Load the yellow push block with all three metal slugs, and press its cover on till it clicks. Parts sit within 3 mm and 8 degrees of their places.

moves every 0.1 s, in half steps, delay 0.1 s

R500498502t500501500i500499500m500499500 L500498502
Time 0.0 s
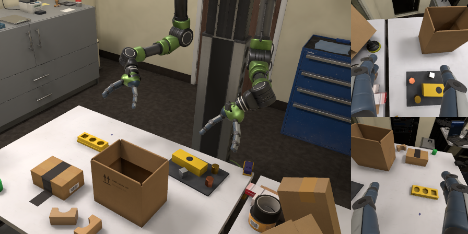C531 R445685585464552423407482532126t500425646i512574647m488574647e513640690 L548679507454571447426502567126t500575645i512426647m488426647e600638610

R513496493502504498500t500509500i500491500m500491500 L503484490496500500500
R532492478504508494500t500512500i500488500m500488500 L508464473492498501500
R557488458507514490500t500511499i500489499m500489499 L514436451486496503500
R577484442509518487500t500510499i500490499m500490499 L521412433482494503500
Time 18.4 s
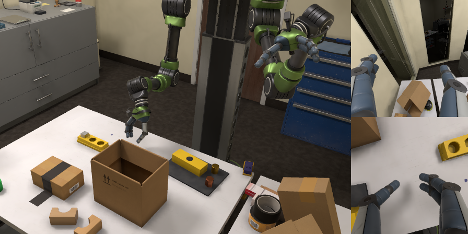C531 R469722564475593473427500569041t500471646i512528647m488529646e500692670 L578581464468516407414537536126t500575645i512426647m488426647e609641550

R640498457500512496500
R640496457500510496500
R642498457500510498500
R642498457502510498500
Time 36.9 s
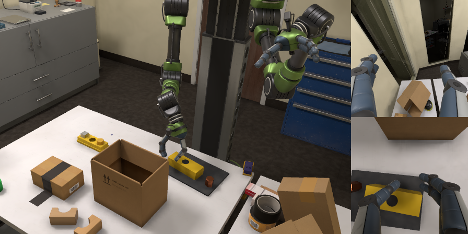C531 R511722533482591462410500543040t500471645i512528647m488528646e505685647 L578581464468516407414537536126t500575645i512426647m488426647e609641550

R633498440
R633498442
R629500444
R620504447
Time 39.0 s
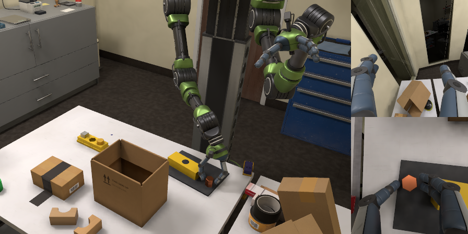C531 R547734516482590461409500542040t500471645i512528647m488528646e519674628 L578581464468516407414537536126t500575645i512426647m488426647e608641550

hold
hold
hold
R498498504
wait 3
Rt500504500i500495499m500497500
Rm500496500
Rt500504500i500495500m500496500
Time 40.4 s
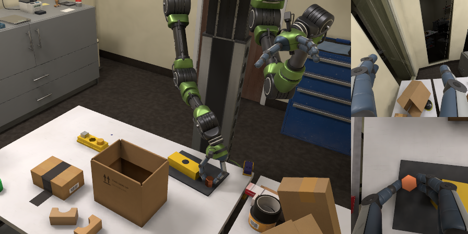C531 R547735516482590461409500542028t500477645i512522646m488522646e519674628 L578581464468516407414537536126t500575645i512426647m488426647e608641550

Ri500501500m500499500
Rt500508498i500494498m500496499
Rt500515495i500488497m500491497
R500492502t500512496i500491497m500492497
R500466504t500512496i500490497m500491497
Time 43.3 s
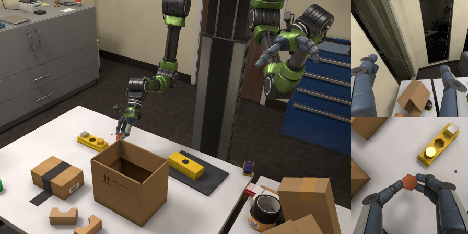C531 R444717565459590489475501597022t500480644i512521646m488518645e496690664 L578581464468516407414537536126t500575645i512426647m488426647e609641550

R364500566502532500500
R371506562500532502500
R383514557500528502500
R410526545500524502500
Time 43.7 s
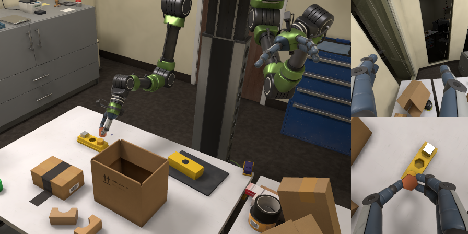C531 R423718574458591496492500600022t500480644i512521646m488518645e491690664 L578581464468516407414537536126t500575645i512426647m488426647e609641550

R439534531500518502500
R466528519500512502500
hold
hold
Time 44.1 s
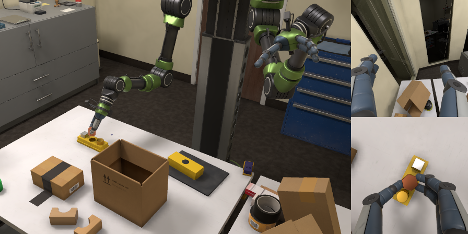C531 R413723579457590500501500600022t500480644i512521646m488518645e489689664 L577581464468516407414537536126t500575645i512426647m488426647e609641550

Ri500483493m500490497
R500500502
hold
hold
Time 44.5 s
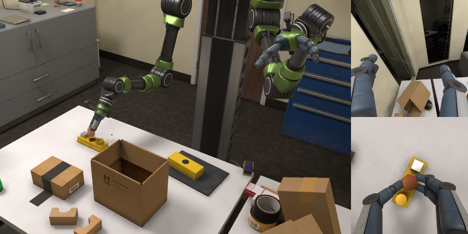C531 R412724579457590501502500600022t500480644i512520646m488518646e489689664 L578581464468516407414537536126t500575645i512426647m488426647e609641550

R502498500500504498500
R502498498502508498500
R502498498504510496500
R502500498504512496500
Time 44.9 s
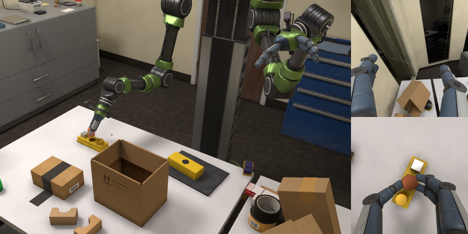C531 R413724579458591502504499600022t500480644i512520646m488518646e489689663 L578581464468516407414537536126t500575645i512426647m488426647e609641550

R502500498504512496500
R504500498502512496500
R504500498504512496500
R504500498502512496500
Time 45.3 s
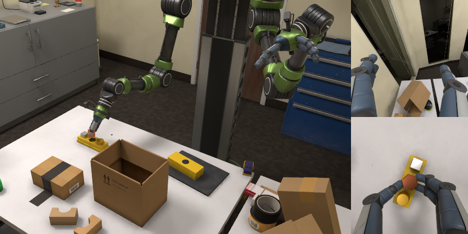C531 R413724579460591507511497599022t500480644i512520646m488518646e488688661 L578581464468516407414537536126t500575645i512426647m488426647e609641550

R502504498
R500508500
R500512500
R500512502
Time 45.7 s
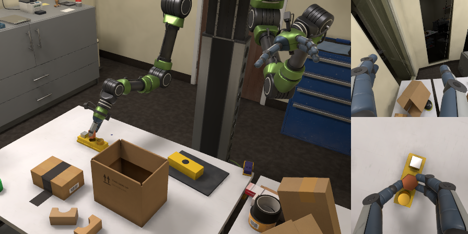C531 R413725578462592510515496599022t500480644i512520646m488518646e488688660 L578581464468516407414537536126t500575645i512426647m488426647e609641550

R500512502
R502512502
R500512502
R500514502
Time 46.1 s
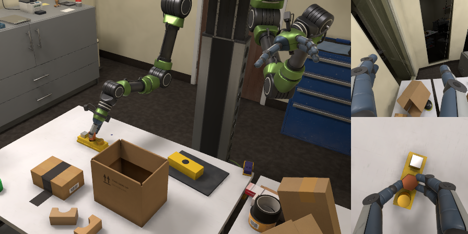C531 R413728578462592510515496599022t500480644i512520646m488518646e488688660 L578581464468516407414537536126t500575645i512426647m488426647e609641550

R500514502
R500514502
R502512502
R502516502
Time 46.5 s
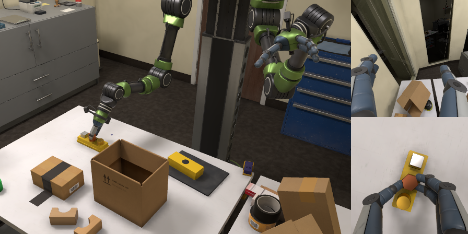C531 R413730578462592510515496599022t500480644i512521646m488518646e488688660 L578580464468516407414537536126t500575645i512426647m488426647e609641550

R500518502
R500498500t500514496i500481493
R500498502
hold
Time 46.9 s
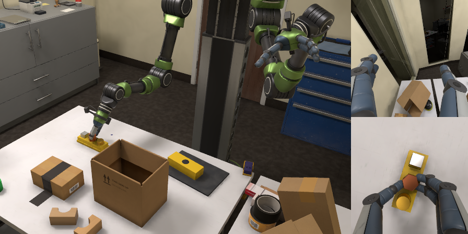C531 R414731578462592510515496599022t500480644i512521646m488518646e488688660 L578581464468516407414537536126t500575645i512426647m488426647e609641550

hold
Rt500516494i500483493
hold
Rt500517493i500486496m500489496
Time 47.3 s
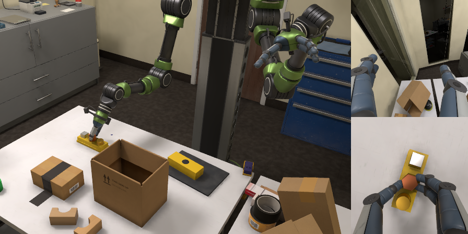C531 R413730578462592510515496599022t500480645i512520646m488518646e488688660 L578581464468516407414537536126t500575645i512426647m488426647e609641550

R500500502
R500504502
R500508504
R500510504
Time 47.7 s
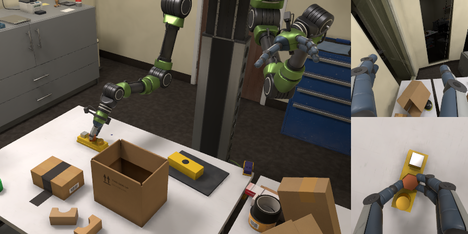C531 R413731578462592510515496599022t500481644i512521647m488518646e488688660 L578581464468516407414537536126t500575645i512426647m488426647e609641550

R500510504
R500510502
R500508502
hold
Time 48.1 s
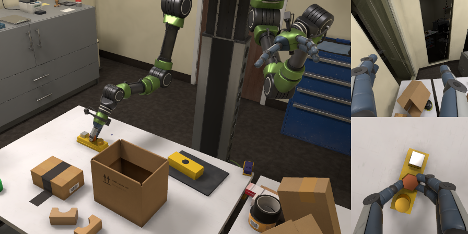C531 R413732578462592510515496599022t500481644i512521647m488518646e488688660 L578581464468516407414537536126t500575645i512426647m488426647e609641550

hold
hold
R500498502
hold
hold
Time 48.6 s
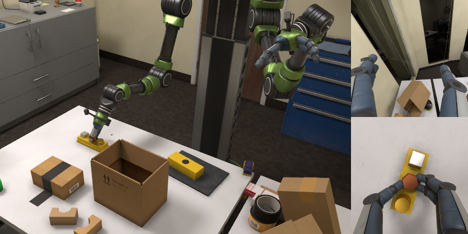C531 R413732578462592510515496599022t500481644i512521647m488518646e488688660 L578581464468516407414537536126t500575645i512426647m488426647e609641550

hold
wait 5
R500502502t500509497i500491497m500494498
R500500502t500501500i500499500m500499500
R500478504494498502500t500499500i500501500m500501500
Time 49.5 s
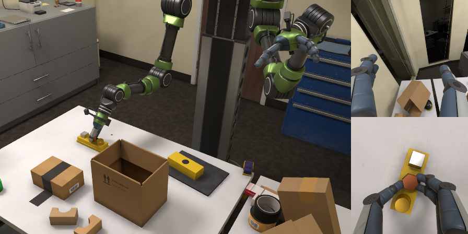C531 R413732578462592510515496599023t500480645i512522647m488519646e488688660 L578581464468516407414537536126t500575645i512426647m488426647e609641550

R504450504486494505500t500498500i500503500m500503500
R516422501463486511500t500497500i500504500m500505500
R534410497442478518500t500493500i500507500m500508500
R567418487428472518500t500484501i500514500m500516501
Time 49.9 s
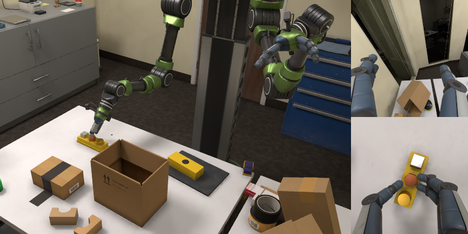C531 R415724578458590494509511599032t500476645i512526647m488523646e492690667 L577581464468516407414537536126t500575645i512426647m488426647e609641550

R596432477422470518500t500479501i500519500m500521501
R619456469421474512500t500483500
R631476462423482506500t500490500i500509499
R636492460430492501500
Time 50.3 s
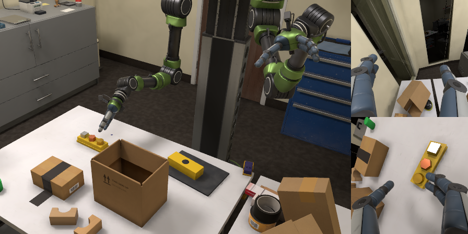C531 R431715572455576453493550587071t500456645i512544647m488543647e505693683 L578581464468516407414537536126t500575645i512426647m488426647e609641550

R638498459438502497500m500502500
R639504461448508498500
R642504459456512501500
R644504457462514499500
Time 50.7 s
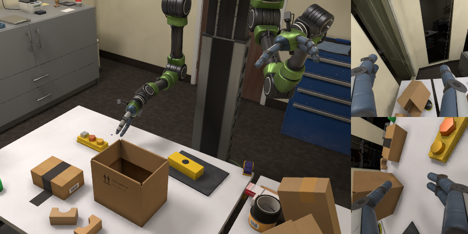C531 R452714564454558433494573568074t500454646i512545646m488545647e509692694 L578581464468516407414537536126t500575645i512426647m488426647e609641550

R644502455464518495500
R644498453471522486500
R642498453478526476500
R640498453491530467500
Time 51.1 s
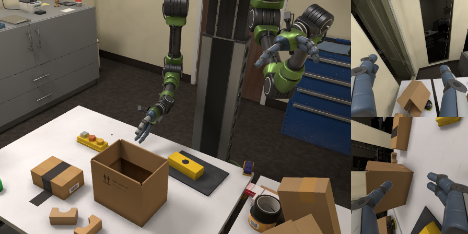C531 R474714557449549429505584554074t500454646i512545646m488545647e505692692 L578581464468516407414537536126t500575645i512426647m488426647e608641550

R640500451503534462500
R640500451517536457500
R642500451532536452500
R642502449546534451500
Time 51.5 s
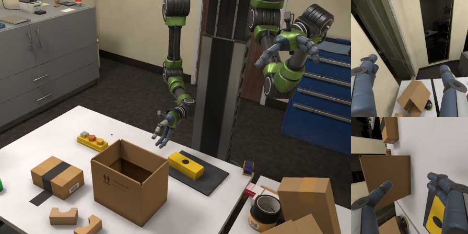C531 R496714549449562441532578554074t500454646i512545646m488545647e507692675 L578581464468516407414537536126t500575645i512426647m488426647e608641550

R640506449558530452500
R628518452571526459500
R610532458581522468500
R579540468584518478500
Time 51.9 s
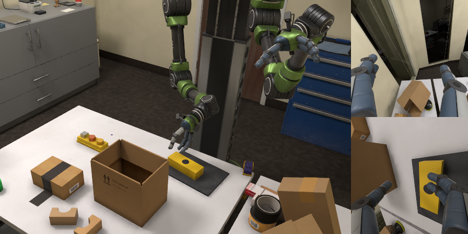C531 R516718541458587474556547568074t500454646i512545646m488545647e518685648 L578581464468516407414537536126t500575645i512426647m488426647e608641550

R550542480581516488500
R525534488569512495500
R512524495554510500500
R504514500536506501500
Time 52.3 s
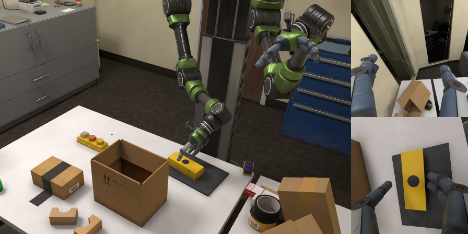C531 R523724539461591513563516576074t500454646i512545646m488545647e525671627 L578581463468516407414537536126t500575645i512426647m488426647e608641550

hold
hold
hold
hold
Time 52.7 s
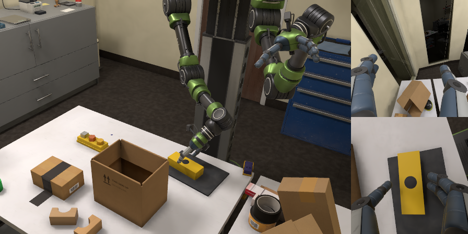C531 R523725539461590521564510576074t500454646i512545646m488545647e527667622 L578581464468516407414537536126t500575645i512426647m488426647e608641550

hold
R498516500498500500500
R498534500
R498546500
R500548502498500500500
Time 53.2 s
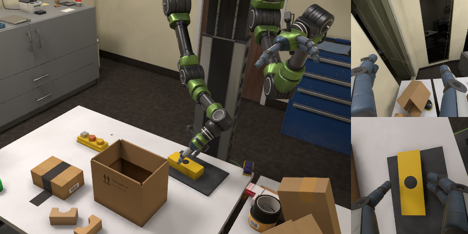C531 R523728539461590521564510576074t500454646i512545646m488545647e527666621 L578581464468516407414537536126t500575645i512426647m488426647e608641550

R500540502
R500532502
hold
hold
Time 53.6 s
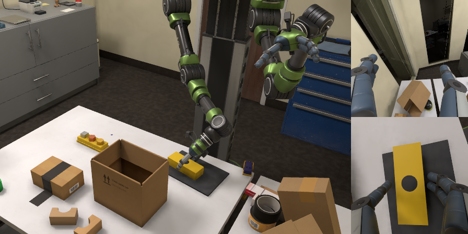C531 R523735539461590520564511576074t500454646i512545646m488545647e527665620 L578581464468516407414537536126t500575645i512426647m488426647e608641550

hold
R500500504
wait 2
Rt500504500i500496500m500496500
Rt500505500i500495500m500495500
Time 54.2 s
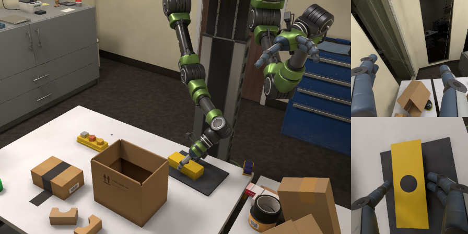C531 R523736539461590520564511576074t500454646i512545646m488545647e527665620 L578581464468516407414537536126t500575645i512426647m488426647e608641550

Ri500495500
Rt500505500i500495500m500495500
Rt500505500i500495500m500495500
Rt500505500i500495500m500495500
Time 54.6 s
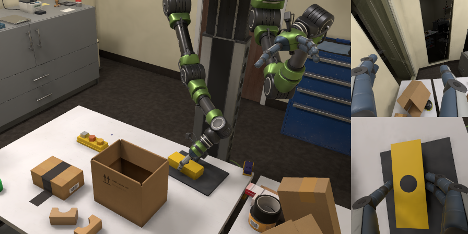C531 R523736539461590520564511576062t500460646i512539646m488539647e527665620 L578581464468516407414537536126t500575645i512426647m488426647e608641550

Rt500505500i500495500m500495500
Rt500505500i500495500m500500499
Rt500501500i500499500m500499500
Rt500514497i500490499m500489498
Rt500527492i500480496m500478496
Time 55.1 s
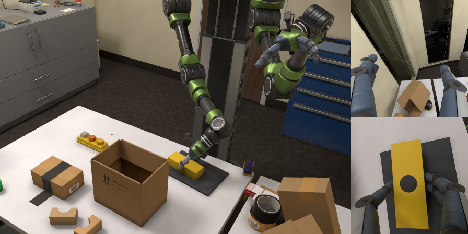C531 R523736539461590520564511576055t500464646i512536647m488537647e527665620 L578581464468516407414537536126t500575645i512426647m488426647e608641550

Rt500535486i500472492m500471492
R498492504t500533487
R498470504t500533488i500471492m500470492
R496442504
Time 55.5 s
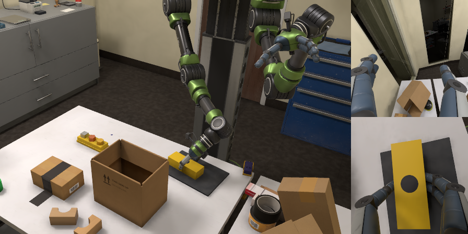C531 R523735539461590520564511576052t500467644i512535647m488536647e527665620 L578581464468516407414537536126t500575645i512426647m488426647e608641550

R479416512500498500500
R456404525500496500500
R425420540
R398442552500494502500
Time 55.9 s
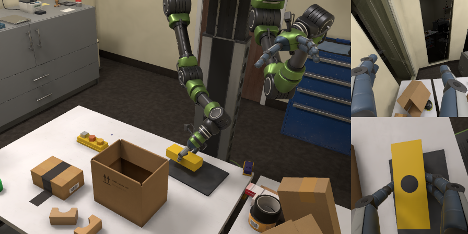C531 R518722541461590519563511577052t500467644i512535647m488536647e523671626 L578581464468516407414537536126t500575645i512426647m488426647e608641550

R383468561
R374484566502494502500
R372494566502494500500
R370496566502494500500
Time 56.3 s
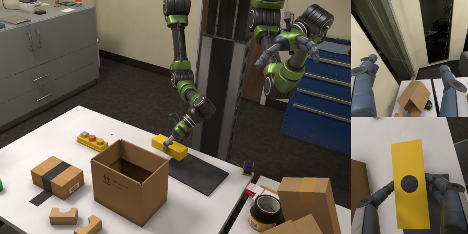C531 R499718550460590518561510579052t500467644i512535647m488536647e514681638 L578581464468516407414537536126t500575645i512426647m488426647e608641550

R370498566500494500500
R370498566500494502500
R372498566500494502500
R372498566500494502500
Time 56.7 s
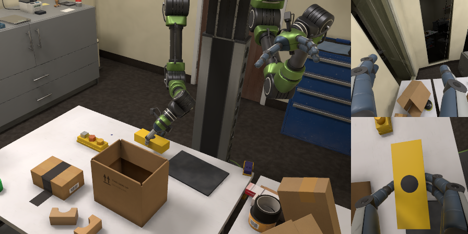C531 R479718560460590517558510581052t500467644i512535647m488536647e507686649 L578581464468516407414537536126t500575645i512426647m488426647e609641550

R372498566500494502500
R372498568500494500500
R372500566500494500500
R372500566500494500500
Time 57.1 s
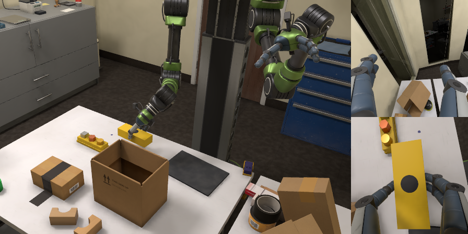C531 R459718570459590516555510583052t500467644i512535647m488536647e502689659 L578581464468516407414537536126t500575645i512426647m488426647e609641550

R381504561500494502500
R393510556500494502500
R416518546
R439524533500496502500
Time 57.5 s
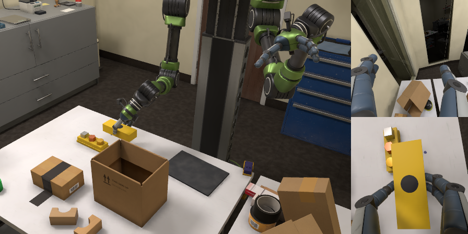C531 R442720578459590515553510584052t500467644i512535647m488536647e499691665 L578581464468516407414537536126t500575645i512426647m488426647e609641550

R462520521
hold
hold
hold
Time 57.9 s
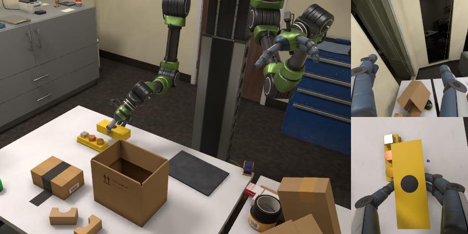C531 R438722580458590515552510585052t500467644i512535647m488536647e499691667 L578581464468516407414537536126t500575645i512426647m488426647e609641550

R500500502
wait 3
R478498500500500498500
R452498498t500532489i500470491
R420498494502500498500
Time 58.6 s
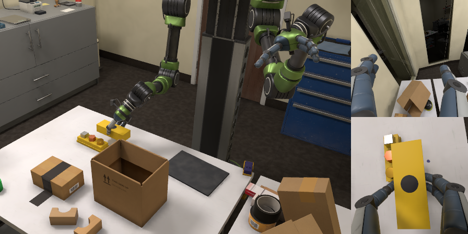C531 R436723580458590515552510585052t500467644i512535647m488536647e498691666 L578581464468516407414537536126t500575645i512426647m488426647e609641550

R398500492502500498500
R392502492504500496500
R396506492
R418512496
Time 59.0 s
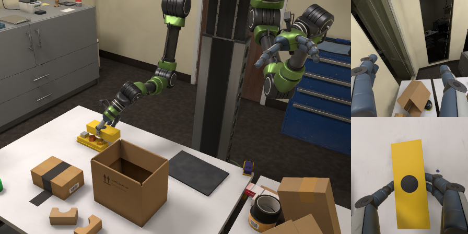C531 R422723579460590516552508585052t500467644i512535647m488536647e492689660 L578581464468516407414537536126t500575645i512426647m488426647e609641550

R442522497
R468526499500502500500
R484526501
R494520502
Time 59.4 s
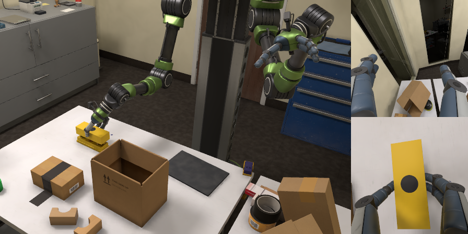C531 R412726578460590517552507585052t500467644i512535647m488536647e489687657 L578581464468516407414537536126t500575645i512426647m488426647e609641550

R498510502500500500500
hold
hold
hold
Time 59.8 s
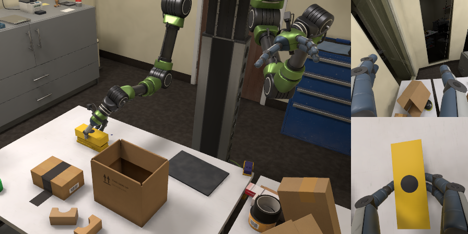C531 R412728578460590518553507585052t500467644i512535647m488536647e489687657 L578581464468516407414537536126t500575645i512426647m488426647e609641550

R502500502t500533488i500472492m500471492
R502504502
R502508502
R502512502
R500512502
R500512502
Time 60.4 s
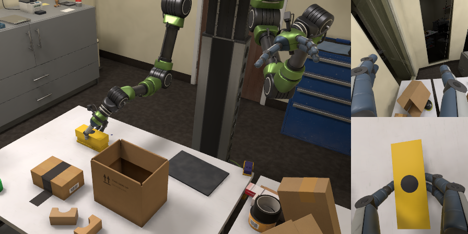C531 R412730578461590518553507585052t500467644i512535647m488536647e489688657 L578581464468516407414537536126t500575645i512426647m488426647e609641550

R500512502
R500514502
R500514502
R500514502
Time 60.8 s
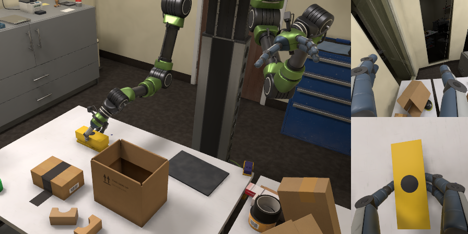C531 R412732578460590518553507585052t500467644i512535647m488536647e489688657 L578581464468516407414537536126t500575645i512426647m488426647e609641550

R500512502
R500514502
R500514502
R500514502
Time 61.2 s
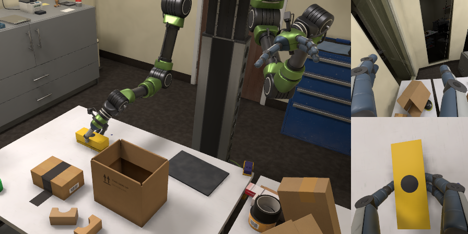C531 R412734578461590518553507585052t500467644i512535647m488536647e489688657 L578581464468516407414537536126t500575645i512426647m488426647e609641550

R500514502
R500518502
R500522502
R500526502
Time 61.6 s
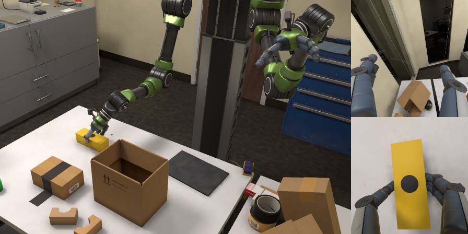C531 R412735578460590517553507585052t500468644i512536646m488537646e489687657 L578580464468516407414537536126t500575645i512426647m488426647e609641550

R500530504
R500534504
R500538504
R500542504
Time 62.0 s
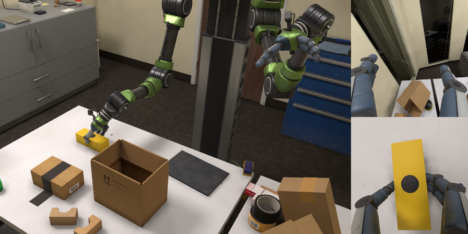C531 R412735578459590517553507585052t500468644i512537646m488537646e489687656 L578580464468516407414537536126t500575645i512426647m488426647e608641550

R502546506
R496502500500500500500
hold
hold
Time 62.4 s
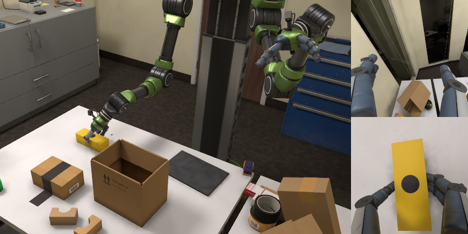C531 R412735578459590518553507585051t500469643i512537646m488538646e488687656 L578581464468516407414537536126t500575645i512426647m488426647e608641550

hold
hold
R500498504
R500498502500500500500
